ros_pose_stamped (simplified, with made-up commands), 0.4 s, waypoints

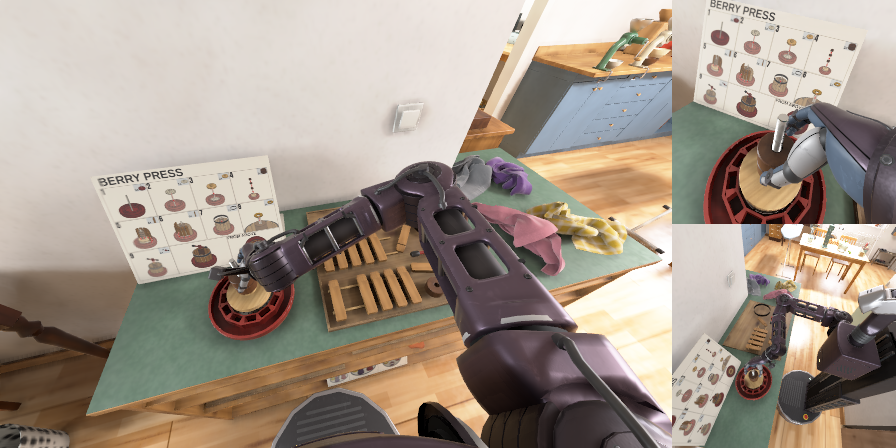R 427 143 935, -2 50 -86, 100 3 0, 62, tips 12 2 105, 20 76 106, 5 76 106, -9 35 54, -18 34 49. Base. Camera 129 -16 1385, 67 -13 -74, -19 -98 0
pose: {position: {x: 0.4275, y: 0.1429, z: 0.9354}, orientation: {x: -0.673, y: -0.692, z: -0.181, w: 0.188}}
gripper: {position: 0.0618}
thumb: {thumb_x: 0.0125, thumb_y: 0.0020, thumb_z: 0.1048}
index: {index_x: 0.0203, index_y: 0.0764, index_z: 0.1056}
middle: {middle_x: 0.0055, middle_y: 0.0763, middle_z: 0.1057}
ring: {ring_x: -0.0086, ring_y: 0.0346, ring_z: 0.0542}
little: {little_x: -0.0182, little_y: 0.0335, little_z: 0.0488}
base: {forward: 0.0000, left: 0.0000, turn_left: 0.000}

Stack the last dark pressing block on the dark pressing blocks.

pose: {position: {x: 0.4268, y: 0.1152, z: 0.9660}, orientation: {x: -0.669, y: -0.696, z: -0.180, w: 0.190}}
gripper: {position: 0.0673}
thumb: {thumb_x: 0.0125, thumb_y: -0.0010, thumb_z: 0.1048}
index: {index_x: 0.0203, index_y: 0.0794, index_z: 0.1056}
middle: {middle_x: 0.0055, middle_y: 0.0793, middle_z: 0.1057}
ring: {ring_x: -0.0086, ring_y: 0.0336, ring_z: 0.0554}
little: {little_x: -0.0179, little_y: 0.0330, little_z: 0.0501}
base: {forward: -0.0001, left: -0.0001, turn_left: 0.000}
